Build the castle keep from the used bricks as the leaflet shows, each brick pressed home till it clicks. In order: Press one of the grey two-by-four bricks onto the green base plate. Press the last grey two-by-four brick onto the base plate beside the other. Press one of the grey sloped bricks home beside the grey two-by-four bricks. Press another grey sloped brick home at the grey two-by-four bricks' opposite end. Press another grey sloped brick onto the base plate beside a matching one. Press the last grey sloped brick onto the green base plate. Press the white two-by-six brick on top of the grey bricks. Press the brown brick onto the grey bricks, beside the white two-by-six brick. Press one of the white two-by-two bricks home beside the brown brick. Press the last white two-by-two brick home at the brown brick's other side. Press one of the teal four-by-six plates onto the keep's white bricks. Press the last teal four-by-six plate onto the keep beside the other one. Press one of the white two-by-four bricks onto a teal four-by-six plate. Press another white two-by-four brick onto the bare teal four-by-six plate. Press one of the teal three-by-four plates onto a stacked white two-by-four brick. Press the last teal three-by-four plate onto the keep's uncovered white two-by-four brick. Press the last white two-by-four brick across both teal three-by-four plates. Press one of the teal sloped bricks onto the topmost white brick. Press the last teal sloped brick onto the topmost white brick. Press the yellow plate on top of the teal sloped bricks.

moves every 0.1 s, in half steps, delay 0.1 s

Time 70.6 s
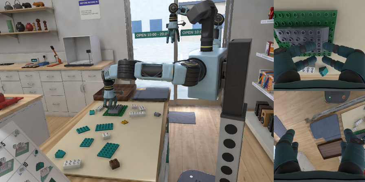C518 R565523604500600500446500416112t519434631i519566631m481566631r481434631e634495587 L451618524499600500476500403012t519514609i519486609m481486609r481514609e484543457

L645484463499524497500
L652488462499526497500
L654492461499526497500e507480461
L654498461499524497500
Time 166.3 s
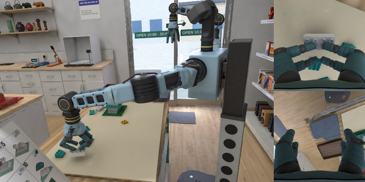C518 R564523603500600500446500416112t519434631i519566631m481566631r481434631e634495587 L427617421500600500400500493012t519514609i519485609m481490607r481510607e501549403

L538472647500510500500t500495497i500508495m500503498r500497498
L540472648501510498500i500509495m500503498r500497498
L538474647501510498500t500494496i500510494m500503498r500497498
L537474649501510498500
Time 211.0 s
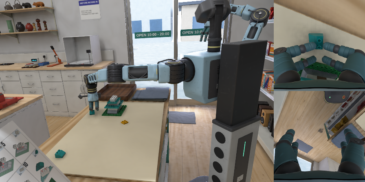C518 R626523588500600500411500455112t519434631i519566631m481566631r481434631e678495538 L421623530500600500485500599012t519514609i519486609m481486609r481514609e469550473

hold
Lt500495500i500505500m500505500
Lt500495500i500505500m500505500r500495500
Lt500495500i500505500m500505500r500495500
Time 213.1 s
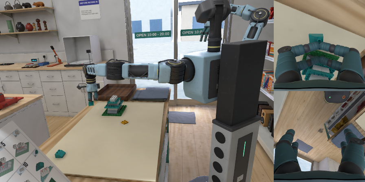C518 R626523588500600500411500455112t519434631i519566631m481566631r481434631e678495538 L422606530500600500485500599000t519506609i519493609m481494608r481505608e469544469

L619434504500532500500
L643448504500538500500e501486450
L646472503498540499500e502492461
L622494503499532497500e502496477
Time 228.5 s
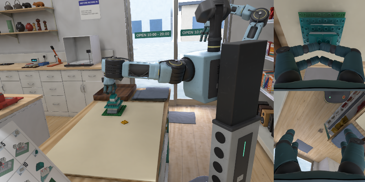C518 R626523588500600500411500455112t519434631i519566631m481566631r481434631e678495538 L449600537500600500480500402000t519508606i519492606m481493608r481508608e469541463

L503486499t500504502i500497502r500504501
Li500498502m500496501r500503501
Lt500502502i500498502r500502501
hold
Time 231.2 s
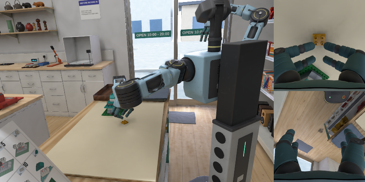C518 R626523588500600500411500455112t519434631i519566631m481566631r481434631e678495538 L469621492500600500422500437016t519516609i519484609m481484609r481516609e485559418

L499520502500498500500
L498526504
L499526502
L500520500502498501500
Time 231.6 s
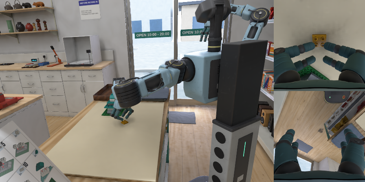C518 R626523588500600500411500455112t519434631i519566631m481566631r481434631e678495538 L469624493500600499423500437016t519516609i519484609m481484609r481516609e484558419

L501514498
L503508499
hold
hold
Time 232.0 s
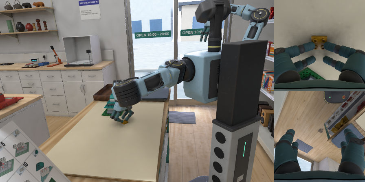C518 R626523588500600500411500455112t519434631i519566631m481566631r481434631e678495538 L469627493500600500423500436016t519516609i519484609m481484609r481516609e484558419

Lt500495500i500505500m500505500r500495500
hold
Lt500495500m500505500r500495500
Lt500499499i500502499m500501499r500499499
Lt500497497i500505496m500503497r500498497
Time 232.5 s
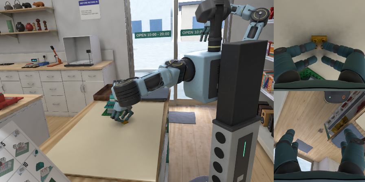C518 R626523588500600500411500455112t519434631i519566631m481566631r481434631e678495538 L469626493500600500423500436012t519513610i519485610m481488609r481511609e484558419

Lt500495496i500508494m500505496r500495496
Lt500496497i500506496m500503498r500497498
Lt500497498i500505497m500500499r500499500
Li500504497m500498501r500502501
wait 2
L501490498
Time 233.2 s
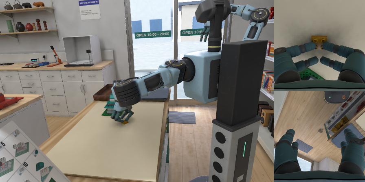C518 R626523588500600500411500455112t519434631i519566631m481566631r481434631e678495538 L469627493500600500423500436012t519514609i519485609m481490607r481510607e484558419

L501476498
L501452498
L501432503500502500500
L498422514498508499500
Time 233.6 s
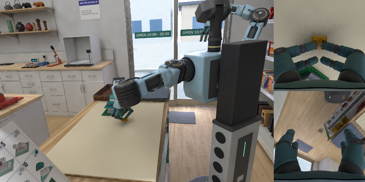C518 R626523588500600500411500455112t519434631i519566631m481566631r481434631e678495538 L469621493500600500423500436012t519513609i519485609m481490607r481510607e484558418

L491418533498518499500t500497498i500505497m500501500r500499500
L480418561500534500500i500506496m500502499r500498499
L473420582500546500500t500496497i500507495m500502498
L469420600500556500500i500506496m500501499r500499499
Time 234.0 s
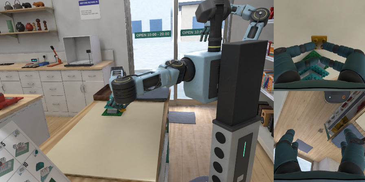C518 R626523588500600500411500455112t519434631i519566631m481566631r481434631e678495538 L467607500500600500415500447012t519513609i519485609m481491607r481509606e481555423

L467422610500562500500i500507496m500501499r500499499
L464438616500564500500t500495497i500508495m500501499r500499499
L466456617502564501500m500502499r500498499e472444619
L467476610502562501500e483450609
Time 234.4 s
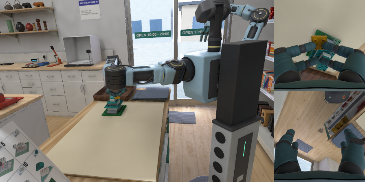C518 R626523588500600500411500455112t519434631i519566631m481566631r481434631e678495538 L460595519501600499402501482012t519513609i519485609m481492605r481508605e472546442

L468488598503556503500
L476500577503544503500
L484506554503532503500
L491510529
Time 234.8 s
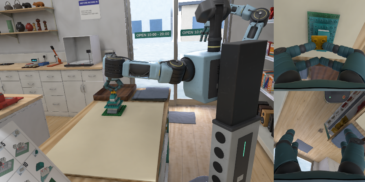C518 R626523588500600500411500455112t519434631i519566631m481566631r481434631e678495538 L455593536501600499401501514012t519513609i519485609m481493605r481507605e469539460

L495510511
L497508501502502501500t500496497m500499500r500501500
Lt500497499i500505497m500497502r500503502
L501502498t500498499i500504498
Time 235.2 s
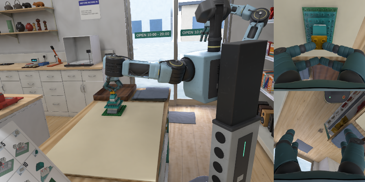C518 R626523588500600500411500455112t519434631i519566631m481566631r481434631e678495538 L454595539500600500402500519012t519513609i519485609m481492605r481508605e469539464

Lm500497502
hold
hold
L503500499501500503500
L502502501501498503500
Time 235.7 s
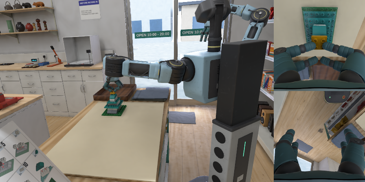C518 R626523588500600500411500455112t519434631i519566631m481566631r481434631e678495538 L454595539500600500402500519012t519513609i519485609m481489607r481510607e469539464

L500504500
L500506500
hold
L503504499
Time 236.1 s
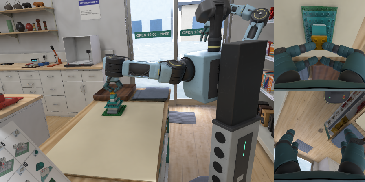C518 R626523588500600500411500455112t519434631i519566631m481566631r481434631e678495538 L454596539499600500402499518012t519513609i519485609m481489607r481510607e469539464

L503504499501500498500
L501506498
L501512498499500497500i500505497m500501500
L501518498t500497498m500501499r500499499
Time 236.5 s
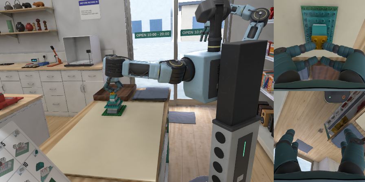C518 R626523588500600500411500455112t519434631i519566631m481566631r481434631e678495538 L454597539499600500402499518012t519514609i519485609m481489607r481510607e469539464

L502522496t500496498i500506497m500502499
L502526496i500506496m500503498r500498498
Lt500495498i500507496r500497498
Lt500494498i500508496m500503498
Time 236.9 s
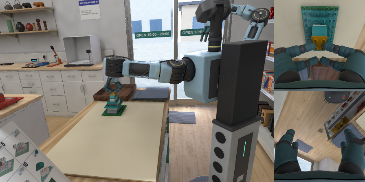C518 R627523588500600500411500455112t519434631i519566631m481566631r481434631e678495538 L454598539500600500402500518012t519514607i519486607m481491606r481509606e469540465

hold
hold
L501508498
L501498498t500496499i500506498
L501496498t500499499i500502499m500501500
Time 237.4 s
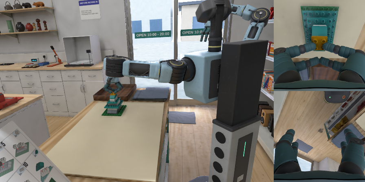C518 R627523588500600500411500455112t519434631i519566631m481566631r481434631e678495538 L454598539500600499402500519012t519514607i519486607m481493605r481507605e469540465

Lt500501499i500499499m500499500r500501500
Lt500502499m500498500r500502500
hold
Lt500500501i500500501m500495501r500505501
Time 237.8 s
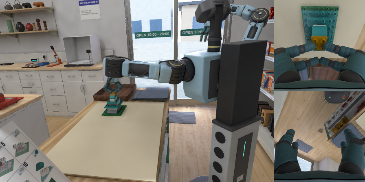C518 R626523588500600500411500455112t519434631i519566631m481566631r481434631e678495538 L454598539500600500402500518014t519515607i519485607m481492605r481508605e469540464

L501498498t500503502i500497502m500491503r500509503
L501496498t500504502i500496502m500491503r500509503
L501492498m500493503r500507503
L501488498
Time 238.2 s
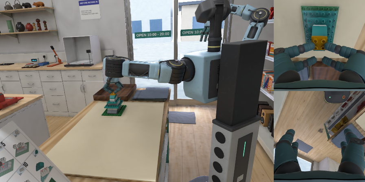C518 R626523588500600500411500455112t519434631i519566631m481566631r481434631e678495538 L454598539500600500402500518018t519517608i519483608m481485607r481515607e469540464

L501488498
L503490499
Lm500499500r500501500
hold
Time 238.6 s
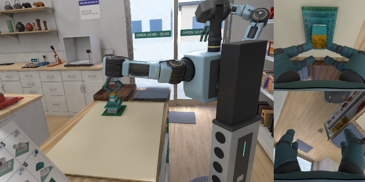C518 R626523588500600500411500455112t519434631i519566631m481566631r481434631e678495538 L454596539500600500402500518022t519519609i519481609m481481609r481519609e469540464

hold
L501486498t500506501i500494501m500494501r500506501
L502472496t500509503i500491503m500491503r500508503
L508456493
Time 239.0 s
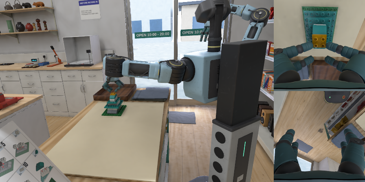C518 R626523588500600500411500455112t519434631i519566631m481566631r481434631e678495538 L454595539500600500402500518028t519522610i519478609m481478609r481522609e469539464

L516448483t500504502
L534446469m500498501r500502501
L550446455
L566454438
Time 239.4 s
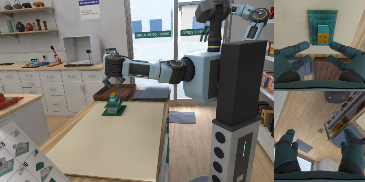C518 R626523588500600500411500455112t519434631i519566631m481566631r481434631e678495538 L458586536500600500402500518039t519528612i519472612m481472612r481527612e469538461

L577462430
L577472428
L570480433
L554486450
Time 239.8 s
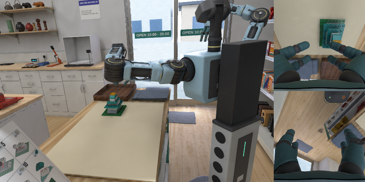C518 R626523588500600500411500455112t519434631i519566631m481566631r481434631e678495538 L470580524499600501402499518039t519528612i519472612m481472612r481527612e470540450

L535492468
L519496482
hold
hold
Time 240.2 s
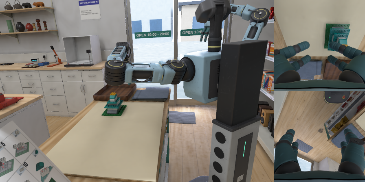C518 R626523588500600500411500455112t519434631i519566631m481566631r481434631e678495538 L476578519500600500402500518039t519528612i519472612m481472612r481527612e471542445

hold
hold
hold
hold
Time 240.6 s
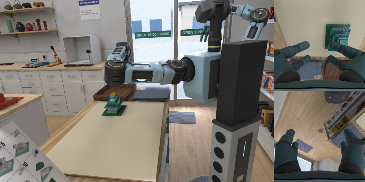C518 R626523588500600500411500455112t519434631i519566631m481566631r481434631e678495538 L476578519500600500402500518039t519528612i519472612m481472612r481527612e471542445

hold
hold
hold
hold
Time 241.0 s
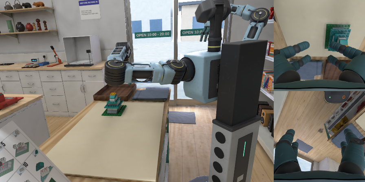C518 R626523588500600500411500455112t519434631i519566631m481566631r481434631e678495538 L476579519500600500402500518039t519528612i519472612m481472612r481527612e471542445

done
